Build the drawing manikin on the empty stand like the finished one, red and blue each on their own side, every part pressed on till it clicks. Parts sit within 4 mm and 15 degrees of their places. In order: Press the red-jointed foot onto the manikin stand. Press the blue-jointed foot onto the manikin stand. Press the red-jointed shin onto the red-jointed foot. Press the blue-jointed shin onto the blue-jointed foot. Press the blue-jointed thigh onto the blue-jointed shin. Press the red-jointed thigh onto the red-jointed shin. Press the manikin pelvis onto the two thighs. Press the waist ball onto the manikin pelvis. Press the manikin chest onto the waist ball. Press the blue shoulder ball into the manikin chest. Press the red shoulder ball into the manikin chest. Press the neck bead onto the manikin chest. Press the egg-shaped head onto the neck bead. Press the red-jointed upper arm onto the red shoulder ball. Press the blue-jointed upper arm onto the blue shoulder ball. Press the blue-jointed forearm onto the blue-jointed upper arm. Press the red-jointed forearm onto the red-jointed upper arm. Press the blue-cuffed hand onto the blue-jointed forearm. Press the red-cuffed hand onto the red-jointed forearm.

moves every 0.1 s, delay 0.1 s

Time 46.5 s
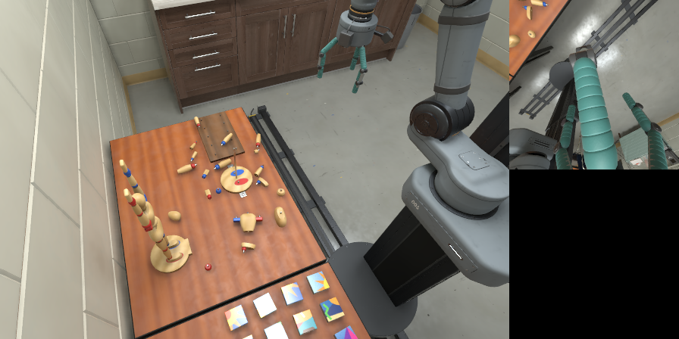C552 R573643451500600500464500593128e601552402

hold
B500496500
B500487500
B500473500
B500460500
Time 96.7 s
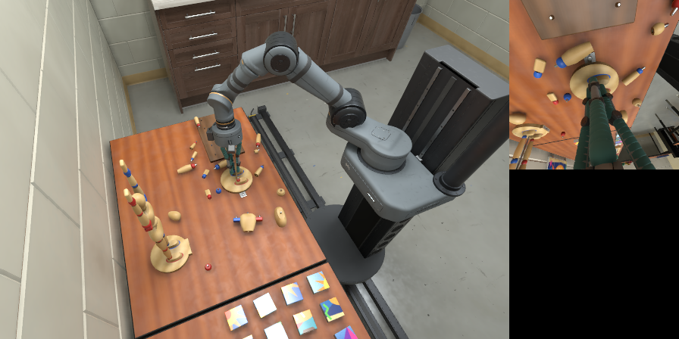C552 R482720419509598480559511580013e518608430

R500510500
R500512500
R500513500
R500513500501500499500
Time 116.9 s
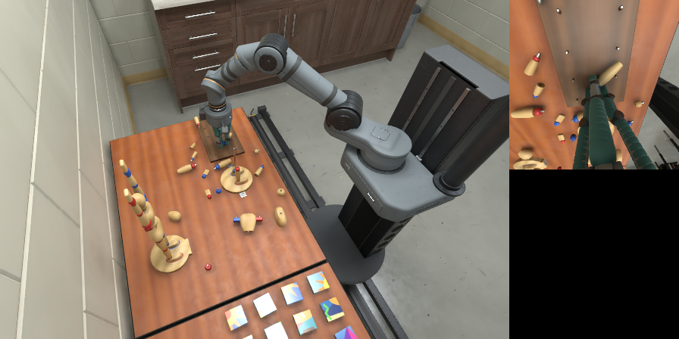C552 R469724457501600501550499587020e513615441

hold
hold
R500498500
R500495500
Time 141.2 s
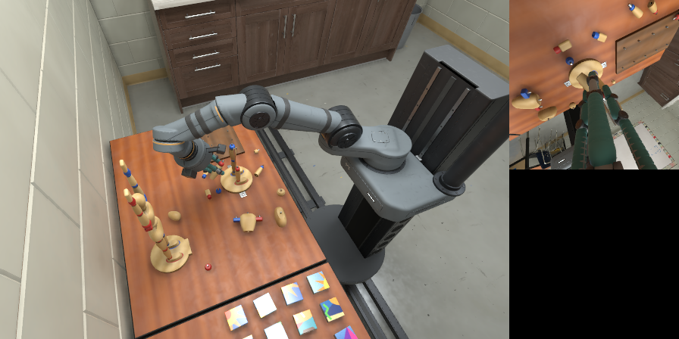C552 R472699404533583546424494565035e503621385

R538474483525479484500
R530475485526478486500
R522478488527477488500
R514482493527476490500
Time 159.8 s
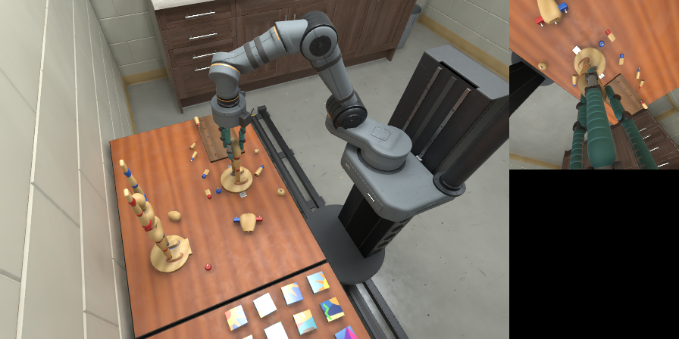C552 R482684413500600499407500464048e537591420

R500502501
R500500501
R500499501
R500498501
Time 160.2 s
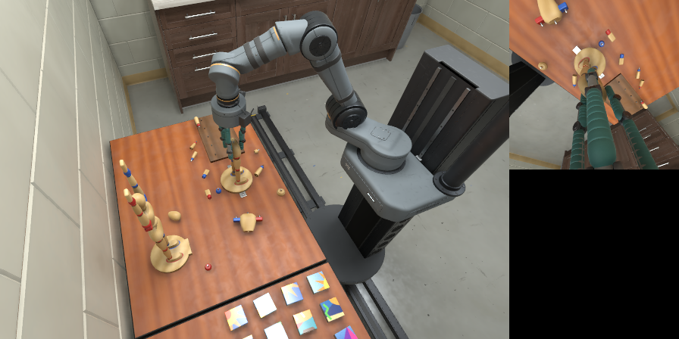C552 R482683413500600499407500464048e538591420

hold
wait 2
R500498501500500501515
hold
hold
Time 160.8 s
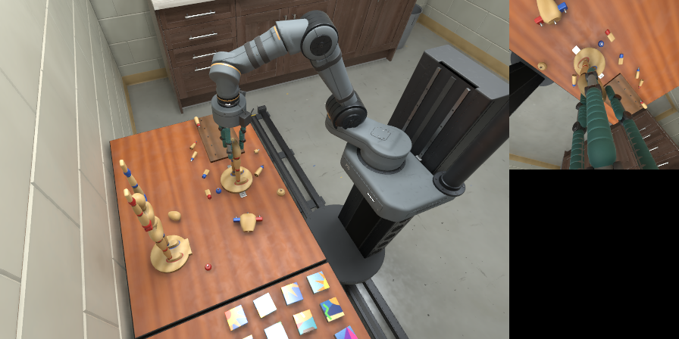C552 R482683413499600499407499464055e538590421

hold
R500501499
hold
R501499500
R500495500
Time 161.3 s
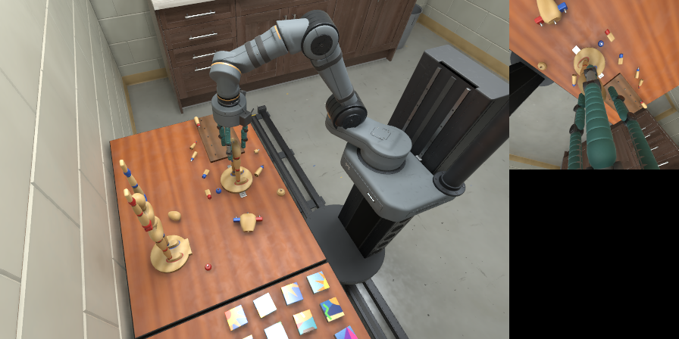C552 R482683413499600499407499464063e538590421

R500490500
R500485500
R500483497500499500500
R500486491500498500500
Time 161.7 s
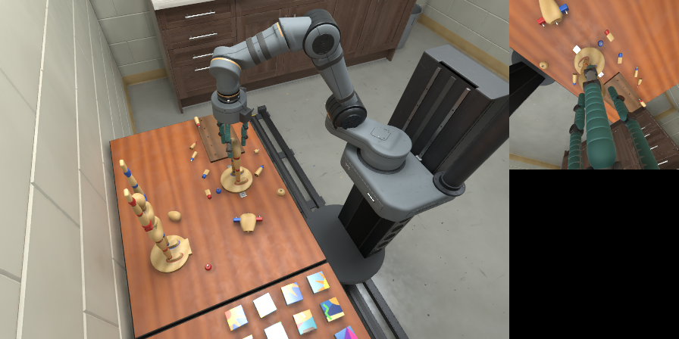C552 R482678413499600499407499464063e540589420

R502498480501495499500
R505513466501492499500
R510526456501490499500
R517533454501488500500
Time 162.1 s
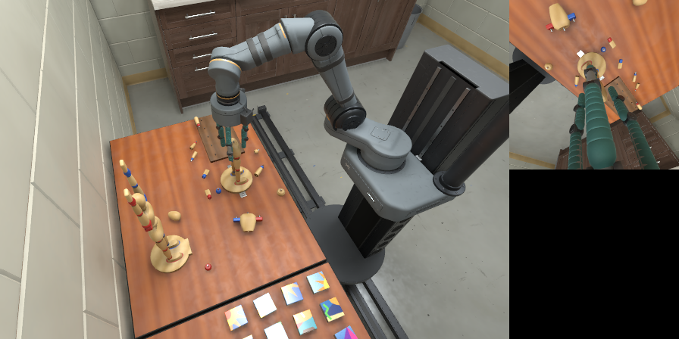C552 R484679402500600499410500456063e539590414

R527537460501486500500
R536538470500485500500
R543537484499485500500
R549535499499486500500
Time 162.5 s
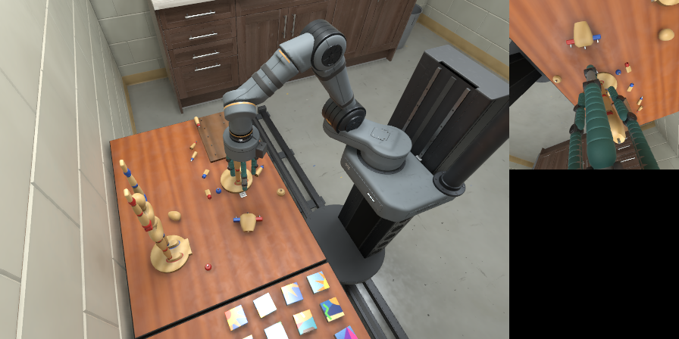C552 R496696387501600501422501438063e541590407

R552531512499488500500
R551526522499490500500
R544523525499492500500e518499515
R534523523499494500500e511504512
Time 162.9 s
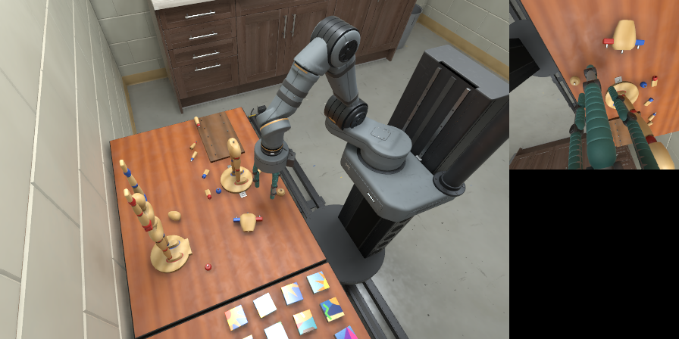C552 R518709392499600501433500425063e550588411

R522521516500496499500e503509506
R510516508e496509500
R502510502e497506500
R500505500
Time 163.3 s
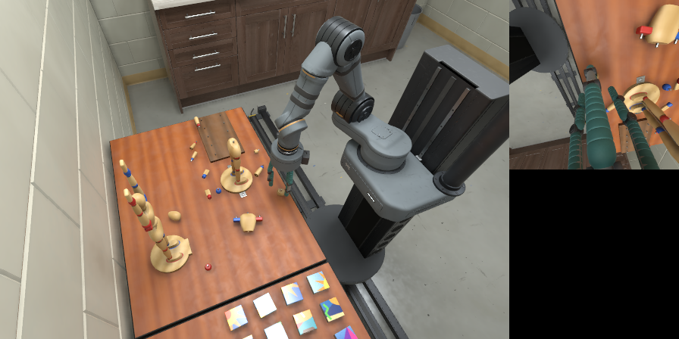C552 R526716398500600500437500422063e550591412

hold
R500500500
hold
hold
R500506500499500500489
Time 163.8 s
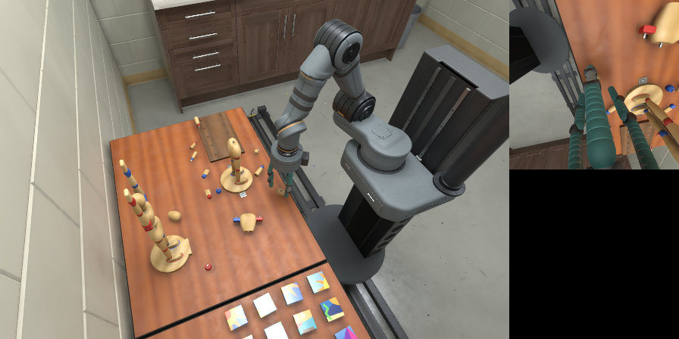C552 R526717398500600500437500422063e550592412

R500513499
R500519500
R500521500
R500517500
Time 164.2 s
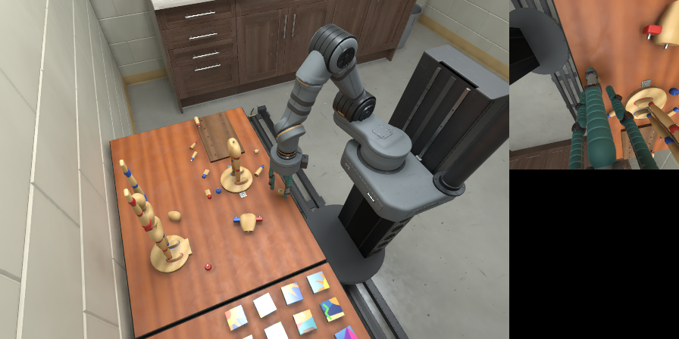C552 R526723398500600500437500422052e545596409

R499510500
hold
hold
hold
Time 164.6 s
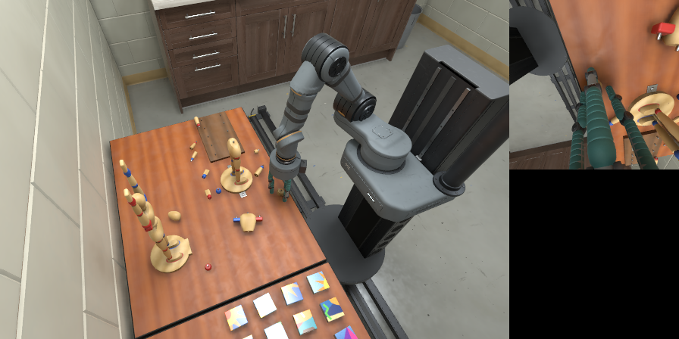C552 R526727398500600499437500422052e543598408

R501500500
R500500500500500500460
R500500500500500500460
R500500499500500500460
R500500499500500500460
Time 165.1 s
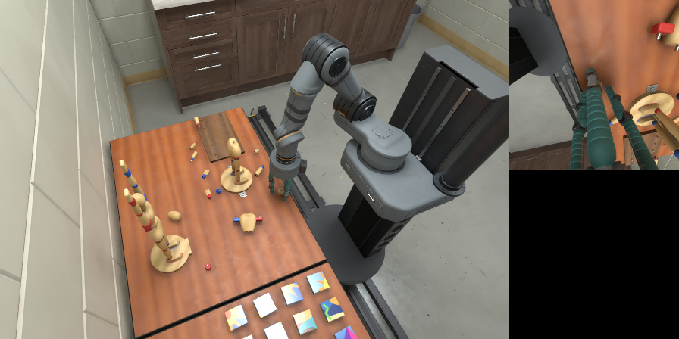C552 R526727398500600499437500422042e543598408

R500500500500500500462
hold
hold
hold
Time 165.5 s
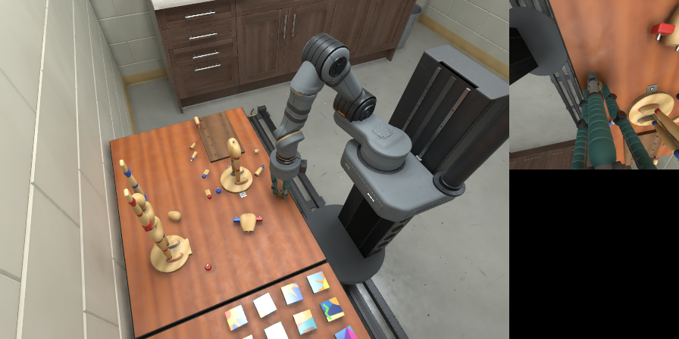C552 R526727398500600499437500422029e543598408

hold
R500497500
R500493500
R500486500
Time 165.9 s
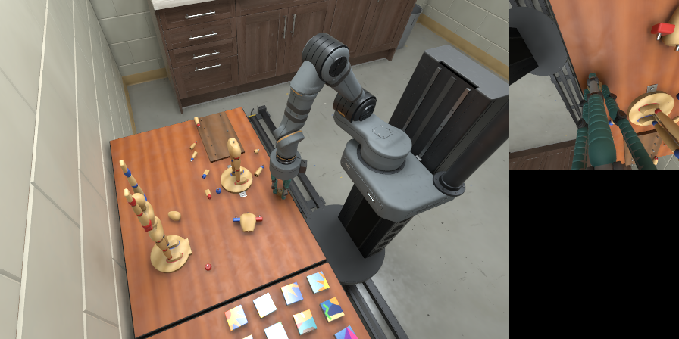C552 R526726398500600499437499422029e544597409

R499478500
R495467502501503500500
R490458504501507499500
R482452507501511499500
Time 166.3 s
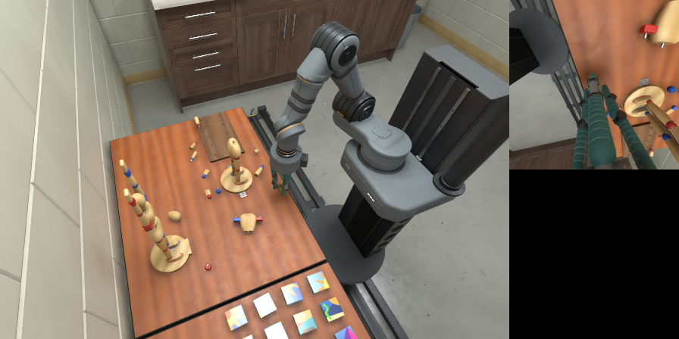C552 R524715398500600500435500424029e552589415

R476448509501515499500
R471446511502518500500
R469447512502520500500
R466449513502522500500
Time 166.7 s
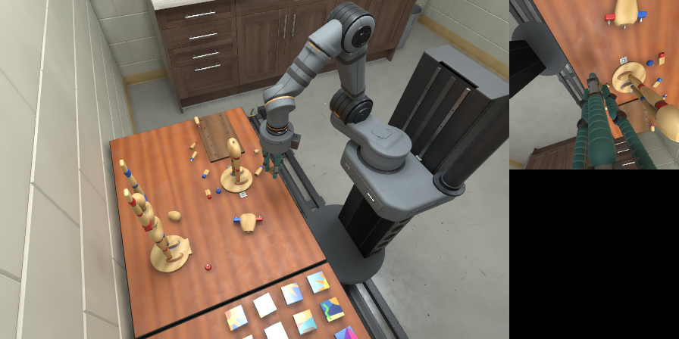C552 R514692402500600501419501441029e558584421

R464452514502524500500
R462456514501527500500
R461461514500529500500
R462468514500529501500
